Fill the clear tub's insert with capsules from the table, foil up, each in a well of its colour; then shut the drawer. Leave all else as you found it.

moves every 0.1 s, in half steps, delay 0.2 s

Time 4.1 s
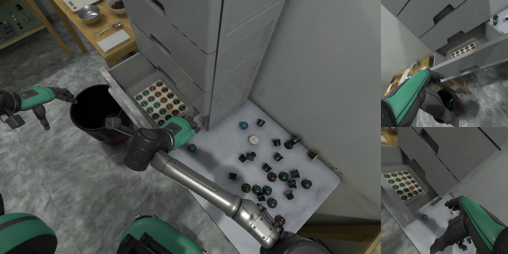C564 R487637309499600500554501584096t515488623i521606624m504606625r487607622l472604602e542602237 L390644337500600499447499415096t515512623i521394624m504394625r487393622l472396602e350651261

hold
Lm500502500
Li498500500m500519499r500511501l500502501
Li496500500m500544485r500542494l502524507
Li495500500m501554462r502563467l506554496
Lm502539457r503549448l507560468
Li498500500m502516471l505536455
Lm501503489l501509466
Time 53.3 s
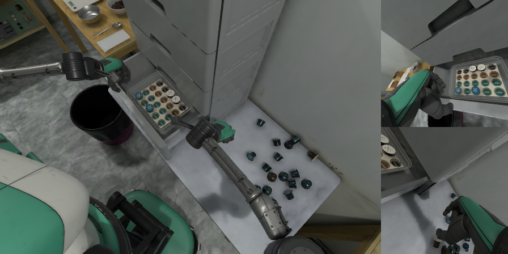C564 R523673318511597478558512581022t515521624i515573625m506544574r490540566l478539559e545612235 L434651372500600500466500406027t515482624i515424626m506457574r490460566l478461559e341608335

R593544468487514476500e504510488
R595542471487514476500e501512494
R595544471489514476500e501512494
R593542470489514476500e498514500
R585542471489512478500e498514502
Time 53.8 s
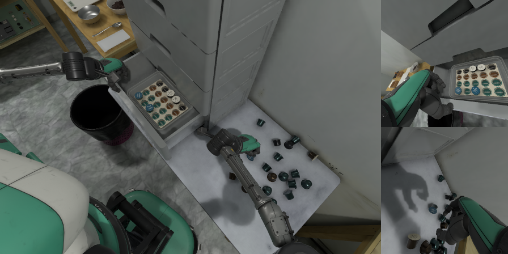C564 R547683310525590465569508572022t515521624i515573625m506544574r490540566l478539559e546615231 L433651372500600500466500406027t515482624i515424626m506457574r490460566l478461559e341608335

R576538474491510481500e497514506
R561532480492508485500
R546524486493508489500
R525512491497504494500
R509504495
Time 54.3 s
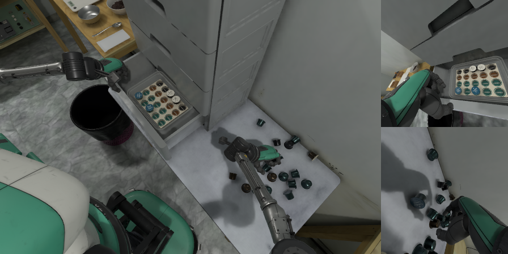C564 R570694302536580453578501562022t515521624i515573625m506544574r490540566l478539559e546618232 L434651372500600500466500406027t515482624i515424626m506457574r490460566l478461559e341608335

hold
R500500500
hold
hold
hold
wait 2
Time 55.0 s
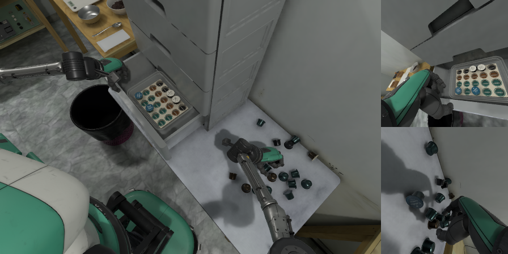C564 R572695301537579452579500562022t515521624i515573625m506544574r490540566l478539559e545619232 L433651372500600500466500406027t515482624i515424626m506457574r490460566l478461559e341608335

R498498502
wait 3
R507514491 L505498497496498497500t500504501i500497500
R512528484 L509498493491496495500
R515532480 L511498491487492494500t500503500
R515528482502500498500 L512498489485490494500
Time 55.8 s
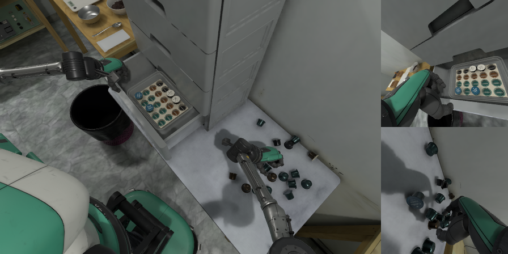C564 R573696301537579452579500562022t515521624i515573625m506544574r490540566l478539559e545620232 L434651372500600499467499406028t515483624i515423626m506457574r490460566l478461559e341608335

R512522487 L514498488483488494500
R507516491t500502500i500498500 L516498486481488493500
Rt500508500i500493500 L516498486481488493500
R500502498i500492500 L516498486479488491500
Rt500504500i500496500l501501500 L516498486479488491500
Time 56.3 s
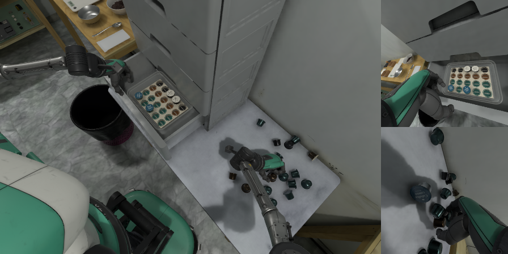C564 R576703297538579452579499562022t515521624i515573625m506544574r490540566l478539559e546623230 L438650368507599485475487404032t515486624i515421626m506457574r490460566l478461559e344608337

Rt500499500i500501500 L516498484481488491500
Rt501503499i501496499 L516498484481488493500
R500498500t501508498i501491498m500500497r500500497l500500498 L516500486479488493500
R500488500t501511497i501489497 L516500486479486491500
R500476500m500500497r500500497l501500497 L516498486481486491500
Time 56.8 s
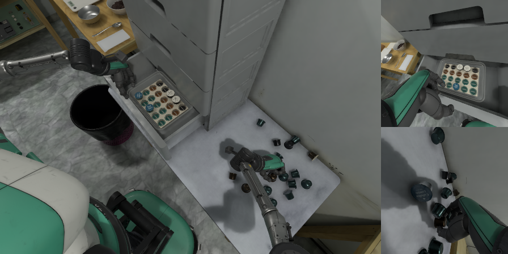C564 R576703296538579452579499562014t515527624i515567625m506544574r490540566l479539559e546623230 L443650364517593468485471406032t515486624i515421626m506457574r490460566l478461559e347608339

R500464500m500500497r500500497e505478495 L514498484481488493500
R496456499500502502500m500500497r500500497l501500498 L514500484479488493500
R479454503507502509500m500500497r500500497l500500498 L516500484479488491500
R459460506514500518500t500509498m500500497r500500497l500500498 L516500484481488491500
R444458512521500523500 L516498484481488491500
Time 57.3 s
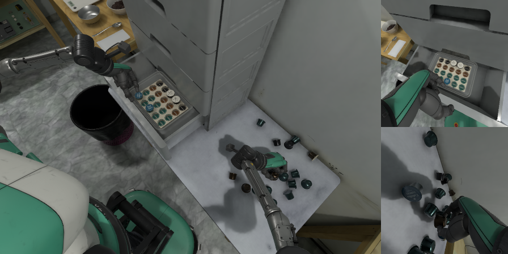C564 R576696297537580452579499561011t515528624i515566625m507544569r490540561l479539556e547619228 L447649359528584454493454411032t515486624i515421626m506457574r490460566l478461559e349609341

R435458515522502527500m500500497r500501498l500501498 L516498484481486491500
R433458517524502530500 L516500484481486491500e500496500
R433458519524502530500 L516500484479488493500
R433460521524502530500m500501498r499501499l500501499 L516500484479488493500
R433462521524502530500 L516500484481488491500
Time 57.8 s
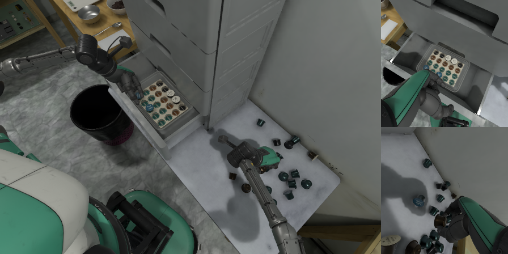C564 R562687300521592466579504561012t515528624i515566625m507544565r491541558l479540553e548615220 L452649355539574445499441419032t515486624i515421626m506457574r490460566l478461559e350609341

R433462521524500530500e502492482 L514500484481488491500
R433462521524500530500t501510498r500501499l500501499e502490482 L514500484479488491500
R433462521524502530500e502494484 L516500484479486491500
R433462521524502530500e500500486 L516498484481486491500
R433466519524500530500e500500484 L517500482481488493500
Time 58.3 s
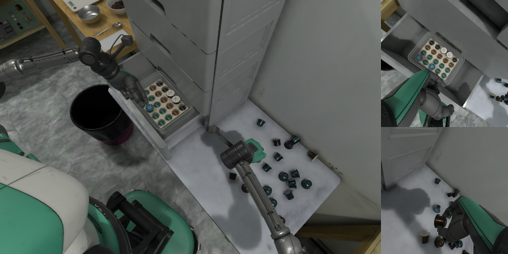C564 R541676307493599491577511562012t515528624i515566625m507545562r490542557l478542551e549613215 L457649350552558437502425434032t515486624i515421626m506457574r490460566l478461559e350610341

R433466521526500528500 L517500482481488493500
R433466521526502528500 L517502482479488491500
R433466521524502530500 L515500482479488491500
R433466521524500530500 L515500482481488491500
R431468521524500530500 L517500482481488491500
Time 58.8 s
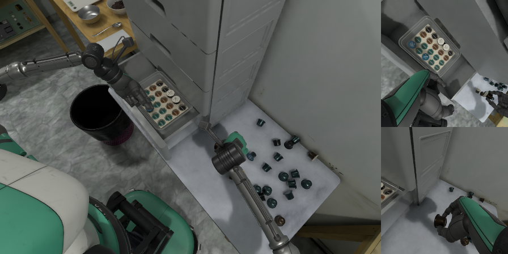C564 R522666314468594514575515565012t515528624i515566625m507545562r490542556l478542551e549613211 L462648345563541435504414449032t515486624i515421626m506457574r490460566l478461559e350612341

R431468521524500530500 L517500480479486493500
R430468523526500530500e500508502 L517500480479486493500
R430468523526500530500 L517500482481488491500
R433468521524500528500 L514500484483490492500
R437472520523502525500 L512500486485490494500
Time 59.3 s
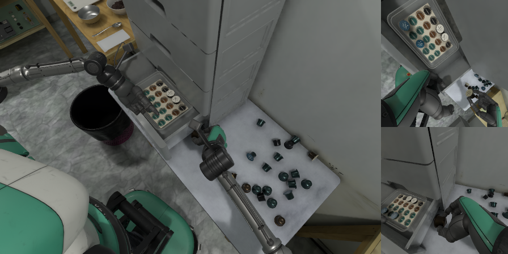C564 R503657321446577534570519568012t515528624i515566625m507545562r490542556l478542551e549616211 L467648340574524437502406466032t515486624i515421626m506457574r490460566l478461559e349613341

R441474518521502525500 L512500487487492494500
R454480514517500521500 L510500489490494497500
R466486509512500514500 L507500491492494497500
R481492505507500509500
R492496503
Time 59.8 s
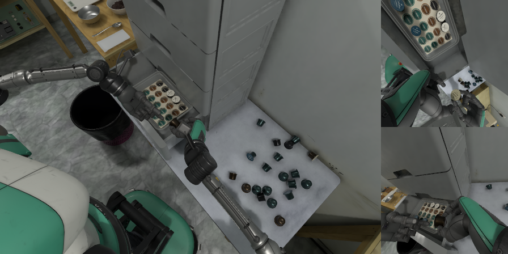C564 R486649327431554548566521572012t515528624i515566625m507545562r490542556l478542551e548622214 L471647337580512441499402479032t515486624i515421626m506457574r490460566l478461559e349615341

R498498500502500500500 L500498500498500500500
hold
R502500500 L500500500
hold
R500500500 L502500498t500497500i500503500
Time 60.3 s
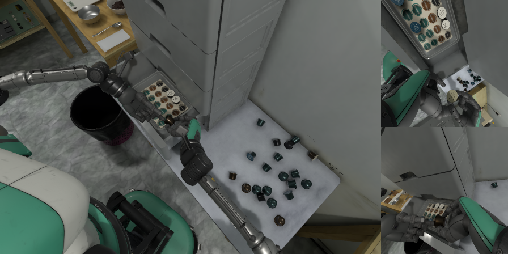C564 R483647328429550550566521573012t515528624i515566625m507545562r490542556l478542551e548623215 L472647336581509442499402482032t515486624i515421626m506457574r490460566l478461559e349615340

L513500492t500495500i500505499
L527500483500500498500t500497500i500502500e522496513
L531502482e522498513
L526500485t500498500i500502500
L517500490t500493500i500509500
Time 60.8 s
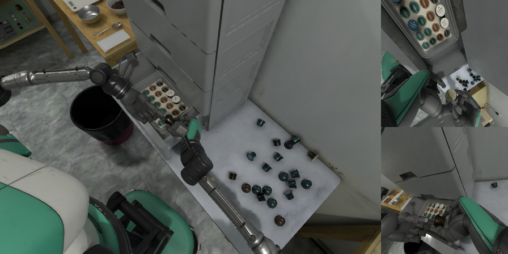C564 R484648328429550550566521573012t515528624i515566625m507545562r490542556l478542551e548624215 L473648335581509442498402482027t515483624i515425625m506457574r490460566l478461559e351615342

L509500493498500500500t500489500i500513500
L504500499t500489500i501511500
Rt500507498i501493498r500501500 Lt500501500i501502499
Rt500502500i501498500r500501500 Lt500497499i501506498m500500499r500500499l501500499
Rt500499500i500501500r500499500 Lt501492498i501510497m500500497r500500497l501500497
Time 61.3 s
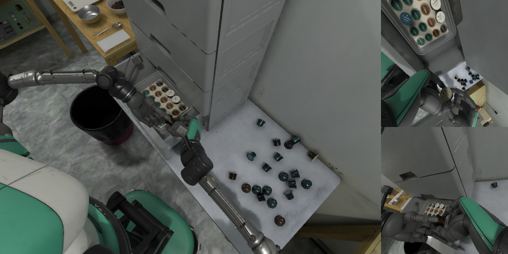C564 R484648328429550550566521573012t515528624i515566625m507545562r490542556l478542551e548623215 L479648332581508442498402483016t515475625i515432626m506457574r490460566l478461559e355616344

Rt500499500i500501500r500499500 Lt501490497
Rt500498500i500502500 Lt501488497i501512497m500500497r500500497l501500497
Rt500498500i500502500 Lm500500497r500500497
Rt500496500i500503500 Lm500500497l500500498
Rt500496500i500503500m500499505r500499502l500499501 Lm500500497r500500497l500500498
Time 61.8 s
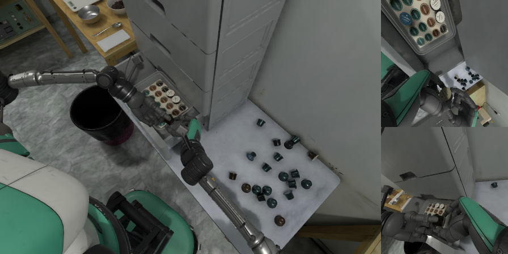C564 R484648328429550550566521573015t515526624i515567625m507545562r490542556l478542551e548623215 L479648332581508442498402483013t515474624i515435625m507457571r490460563l479461556e355616344

Ri500503500m500499506r500499506l501498505 Lm500500497l500500498
Rt500498500m500500506r500500505l500498504 Lm500500497r500499497l500499498
Rm500500506r500499503l501498505
Rm500500505r500500502l500499504 Lm500500497l500499498
Rm500499504r500500502l501500504 Lm500499498r500499499
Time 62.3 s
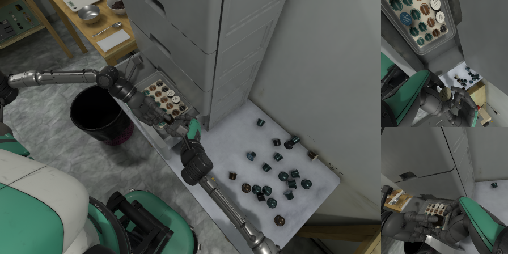C564 R484648328429550550566521573021t515522624i515572625m507544568r490541561l478540555e548623215 L479648332581508442498402483013t515474624i515435625m507456566r490460558l479460553e355616344

Rr500500502l500500502
Rr500500502
R505496497i500501500r500500502 L494498503m500499499r499499499l500499500
R511490491 L487498508
R520484485 L476496515
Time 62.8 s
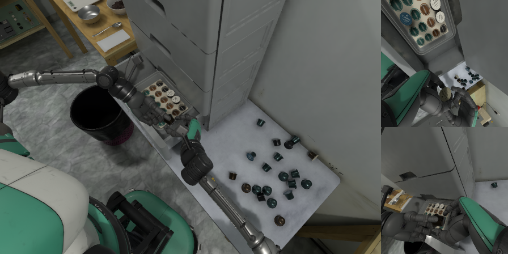C564 R484648328429550550566521573021t515521624i515572625m507543574r490541564l478539559e548623215 L479648332581508442498402483014t515474624i515435625m507455563r490459557l478459551e355616344

R529484482 L471498522502500500500
R539498483495496489500e507472467 L476506527510502503500
R549514484493492479500 L486516530517506510500
R561528484490490472500 L489522537524510513500
R569534483488488470500 L490526541528510516500
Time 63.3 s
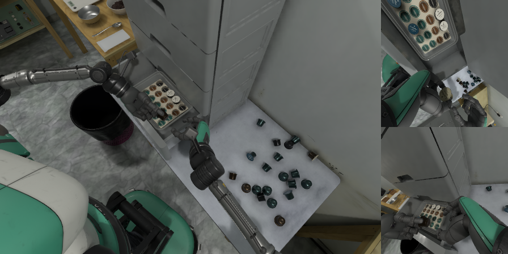C564 R491646324431555548565518573022t515521624i515573625m507543574r490541565l478539559e548619208 L473649338580513442499402478014t515474624i515435625m507455562r490458556l478458551e351615341

R571534482486486468500 L488528541530510516500
R571532482487488466500 L488526541530510516500
R569532483489488466500 L488526541530512516500
R569534481487488466500 L488526541530510516500
R569536481487486466500 L488528541530510516500
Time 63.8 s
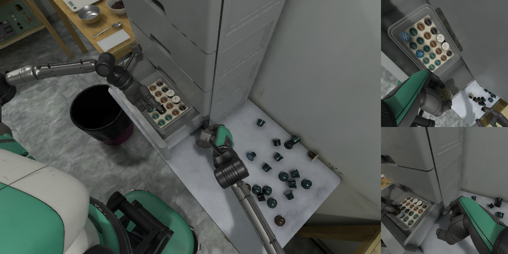C564 R510655318446577533561509579022t515521624i515573625m507543574r490541565l478539559e548615202 L469657349570539441509412453014t515474624i515435625m507455562r490458556l478458551e354614343

R569536481489486466500 L488528541530510518500
R569536481489488466500e499494494 L490528541528510518500
R567536481487488466500e500492498 L491528539530510516500
R567534483489488466500e500494498 L489528539530510516500
R567536483489488466500 L489530539530510516500
